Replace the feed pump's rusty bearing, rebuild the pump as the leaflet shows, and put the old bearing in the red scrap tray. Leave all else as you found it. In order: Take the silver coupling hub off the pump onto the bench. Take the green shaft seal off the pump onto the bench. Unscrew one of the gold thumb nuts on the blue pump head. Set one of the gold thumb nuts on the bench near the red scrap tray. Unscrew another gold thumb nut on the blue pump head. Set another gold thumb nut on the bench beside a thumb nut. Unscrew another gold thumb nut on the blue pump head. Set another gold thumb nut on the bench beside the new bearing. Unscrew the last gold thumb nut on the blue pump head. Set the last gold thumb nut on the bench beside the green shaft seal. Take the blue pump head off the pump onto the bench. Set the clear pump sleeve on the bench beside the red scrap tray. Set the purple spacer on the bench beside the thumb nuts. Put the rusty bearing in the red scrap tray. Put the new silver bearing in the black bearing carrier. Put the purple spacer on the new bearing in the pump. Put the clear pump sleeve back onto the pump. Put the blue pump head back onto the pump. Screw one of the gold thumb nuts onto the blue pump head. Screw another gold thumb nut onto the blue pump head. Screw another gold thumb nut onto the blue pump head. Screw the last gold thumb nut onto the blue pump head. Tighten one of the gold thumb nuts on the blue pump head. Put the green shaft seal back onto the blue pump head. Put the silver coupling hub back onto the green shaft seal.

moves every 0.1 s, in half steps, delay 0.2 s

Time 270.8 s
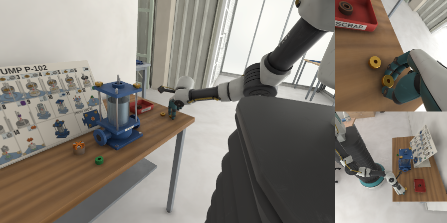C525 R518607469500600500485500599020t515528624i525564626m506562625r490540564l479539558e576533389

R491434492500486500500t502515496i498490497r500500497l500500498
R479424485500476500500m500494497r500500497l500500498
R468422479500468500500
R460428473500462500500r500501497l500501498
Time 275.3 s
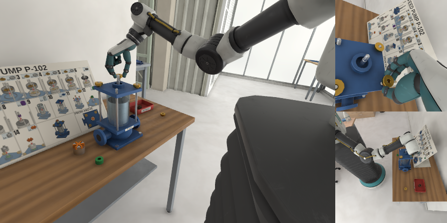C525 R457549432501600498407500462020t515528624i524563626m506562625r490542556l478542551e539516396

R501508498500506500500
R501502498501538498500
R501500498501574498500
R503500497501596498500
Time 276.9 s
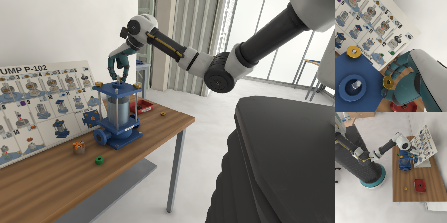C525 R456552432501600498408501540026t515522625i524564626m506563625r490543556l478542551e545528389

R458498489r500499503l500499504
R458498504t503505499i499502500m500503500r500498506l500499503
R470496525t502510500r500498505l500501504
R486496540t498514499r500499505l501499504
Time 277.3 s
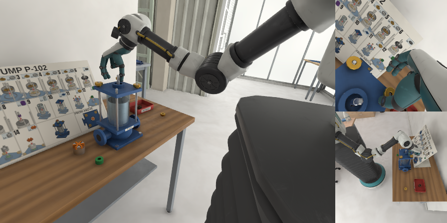C525 R450552431501600499408501540054t516506624i524575626m506574626r490542560l478540554e538529384

R510496542t494514499r500500502l501499504
R531496535t490512499r500500502
R544496515t489504500
R544496490t494498500
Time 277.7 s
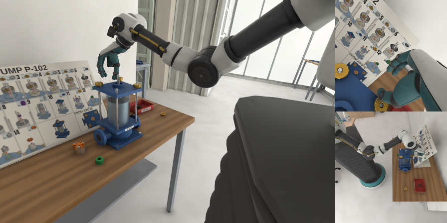C525 R446552436501600499408501540040t523520623i523575625m506575625r490540565l479539559e533525385

R529494467t499496501
R511494458t502495501
R487496459
R469498465t506497501
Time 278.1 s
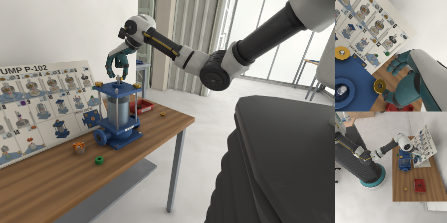C525 R455552436500600500408500540038t511522623i523575625m506575625r490540566l479539560e542527389

R459496484t508502501
R456498503t508508500
R467496528t505512500
R486496540t500513499
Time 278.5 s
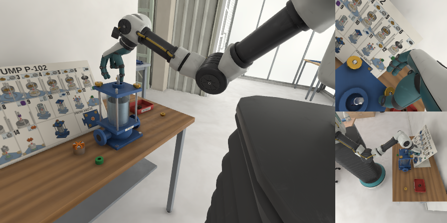C525 R450552431501600500408501540052t517508625i523575625m506575625r490540566l479539560e538529384

R510496542t496510499
R532498531t494505499
R542496511t495501500
R541496487t496498500
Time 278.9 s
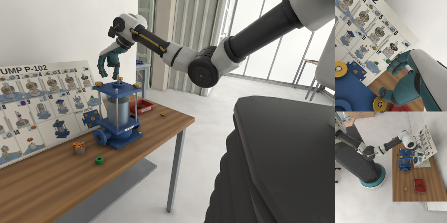C525 R447552438501600500408501540036t519524624i523575625m506575625r490540566l479539560e533525385

R526496467t498495500
R511496458t500493501
R488496457t503492501
R471496463t507495501
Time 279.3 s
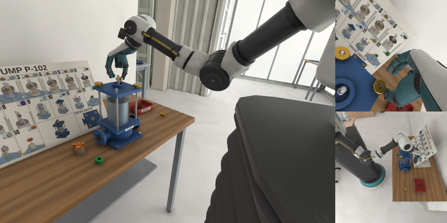C525 R454552436501600500408500540037t510523623i523575625m506575625r490540566l479539560e542527389

R459496484t509500501
R455496505t508506500
R466496526t504510500
R486496540t500513499
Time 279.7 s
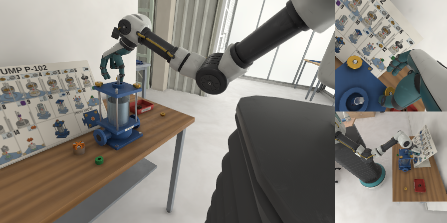C525 R450552431501600500408501540052t517508625i523575625m506575625r490540566l479539560e538529384

R510496542t496511499
R532496534t493506499
R542496511t493501500
R543496488t495497501
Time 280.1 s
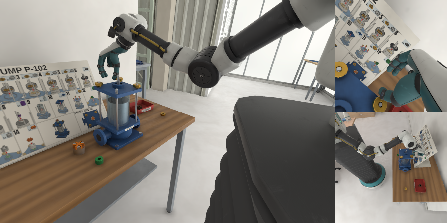C525 R447552438501600499408501540036t520524624i523575625m506575625r490540566l479539560e533525385

R528496469t497495501
R511496458t500494501
R487496459t502494501
R469496465t505496501
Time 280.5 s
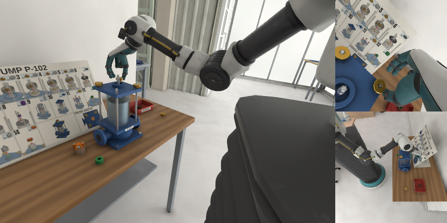C525 R454552437501600500408501540036t512524624i523575625m506575625r490540566l479539560e542527389

R459496484t508500500
R455496502t509506500
R466496526t506512499
R483496540t501515499
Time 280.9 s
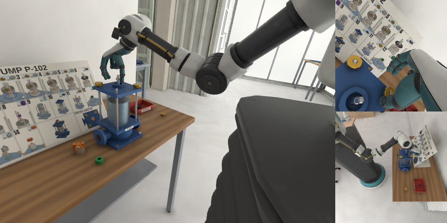C525 R450552431501600500408501540053t515507625i523575625m506575625r490540566l479539560e538529384

R509496543t496512499
R531496535t493506499
R544496512t494501500
R543496488t496498500
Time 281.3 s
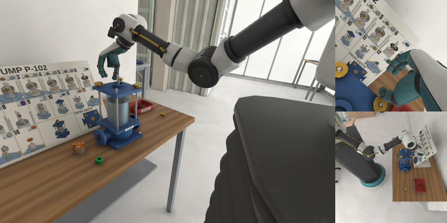C525 R447552438501600499408501540036t519524624i523575625m506575625r490540566l479539560e533525385

R526496467t498496501
R508496458t500495501
R486496457t502494501
R471496463t506496501
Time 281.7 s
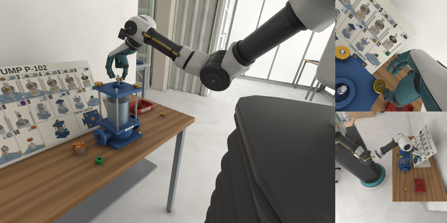C525 R455552436501600500408500540037t511523623i523575625m506575625r490540566l479539560e542527389

R458496482t508501501
R455496505t509507500
R466496526t506511500
R484496541t501513499
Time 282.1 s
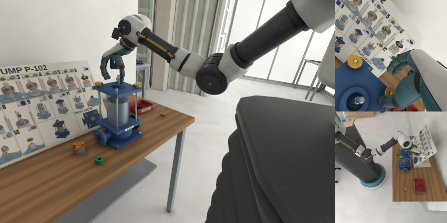C525 R451552431501600500408501540051t513509625i523575625m506575625r490540566l479539560e538529384

R510496542t496511499
R531496535t493506499
R546496514t494500500
R549496491t496497500
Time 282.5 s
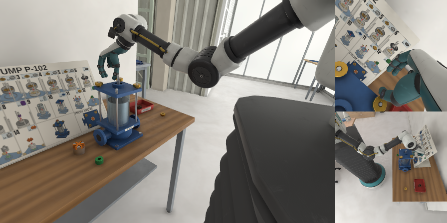C525 R446552437501600499408501540037t521523624i523575625m506575625r490540566l479539560e533525385

R540496463t498495501
R532496448t500494501
R517496460
hold
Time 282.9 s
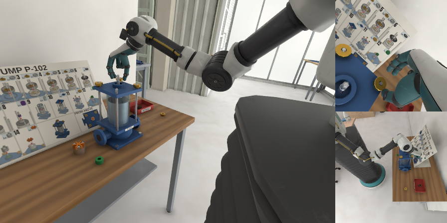C525 R456553435500600500408500540039t514521624i523575625m506575625r490540566l479539560e544527389

hold
hold
hold
R489496501
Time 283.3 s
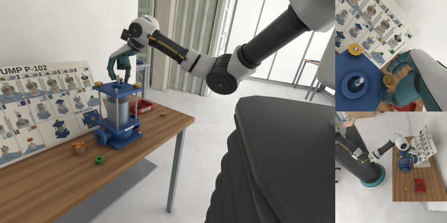C525 R458553432501600500408501540042t515518625i523575625m506575625r490540566l479539560e548530389

R476498504
R467498494
R464498484
R462496490t502505499
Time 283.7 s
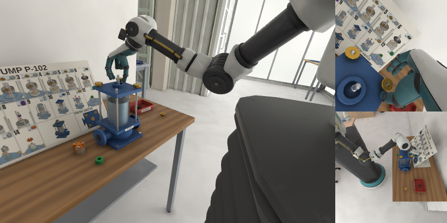C525 R455553433501600500408501540044t514516625i523575625m506575625r490540566l479539560e544529388

R459496506t503509499
R469496526t501513499
R486496540t497515499
R511496540t494510499
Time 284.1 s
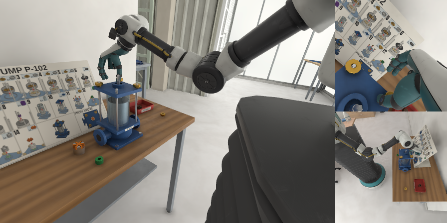C525 R447553432501600499408501540049t519512624i523575625m506575625r490540566l479539560e536528384

R532496531t493505499
R544494510t497498500
R541494487t500495501
R526496467t501495501
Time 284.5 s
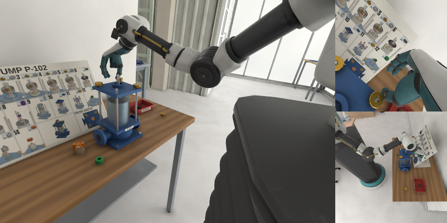C525 R450553439501600500408501540035t514525623i523575625m506575625r490540566l479539560e535525387

R510496459t501496501
R488498457t503496501
R471498463t506498501
R460496483t508502500
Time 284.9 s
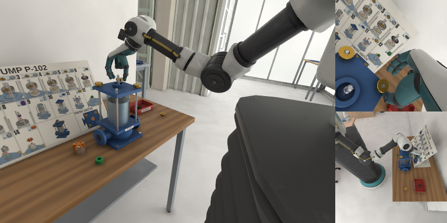C525 R455553434501600500408500540043t510517624i523575625m506575625r490540566l479539560e543528388

R455496505t508507500
R463496529t504511499
R479496545t499512499
R508496550t496509499
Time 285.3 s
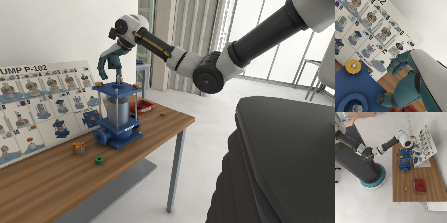C525 R448553431501600500408501540050t519510625i523575625m506575625r490540566l479539560e536528384

R534496543t496504499
R554494516t497499500
R558494483t498496500
R543496453
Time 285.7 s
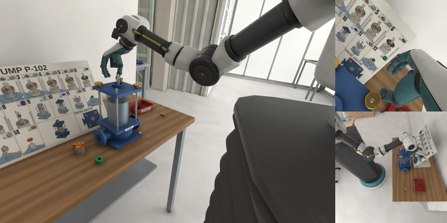C525 R450553441501600500408501540037t517523624i523575625m506575625r490540566l479539560e534524387

R526496439500494500500
R509498454500466500500
R502498478498436499500t499500501
R500496500498420499500
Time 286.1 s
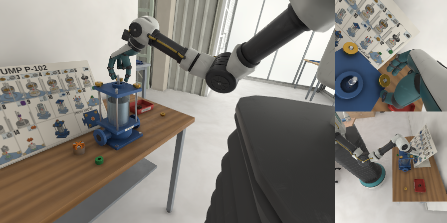C525 R457553432500600500407500537041t516519624i523575625m506575625r490540566l479539560e547529389

R500496503499420502500
R502496501499446502500
R500494497
hold
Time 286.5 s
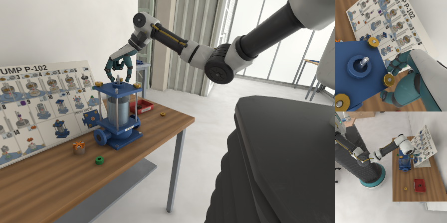C525 R457553432501600500401501486042t515519625i523575625m506575625r490540566l479539560e546523394

Ri501499500
hold
Rt500513500i500501500m500488500
R503496500500498500500i500501500
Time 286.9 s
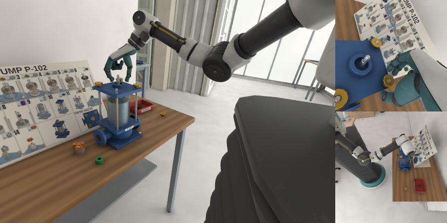C525 R457553432501600500402501481042t515519625i524575625m506575625r490540566l479539560e545521395

R501496498t500513499m500488500
R501496498500502500500t500503499i500495500m500500499r500500499
Rt501509496i499491499m500497497r500500498l500500498
Rt502517494i499489498m500493496r500500497
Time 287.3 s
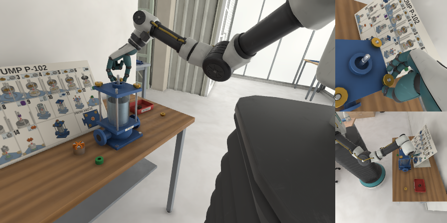C525 R457553432501600500402501481027t515529625i524576625m506565626r490540566l479539560e545521395

R501496496502520501500t502520493i499492498m499491496r500500497l501500497
R501496496502556501500t502519494i500495499m499490496r500500497
R499496494500584500500r500500497l501501497
R498496496500598500500m500492497r500500497
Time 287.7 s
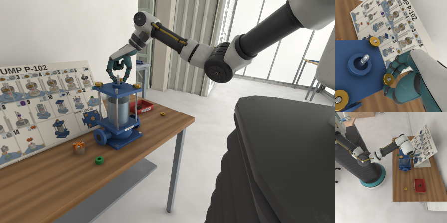C525 R458553432501600500400501491020t514531623i523568624m506564624r490540563l479539557e546522395

R497496495500600500500t506518494i499494499m500492498r500500497l500500498
R497496495502600501500r500500497l500500498
R495496496502580501500
R495496496502542501500
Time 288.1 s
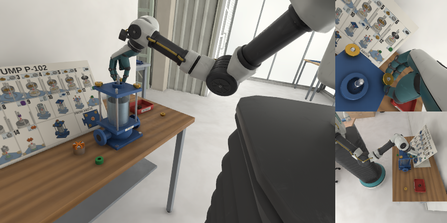C525 R458553432501600499416501554018t513532623i524568625m506562624r491540559l479540554e547530387

Rt506520494r499501499l500501499
R496496499
hold
R494496498500506500500t507519493r500501499l500501499
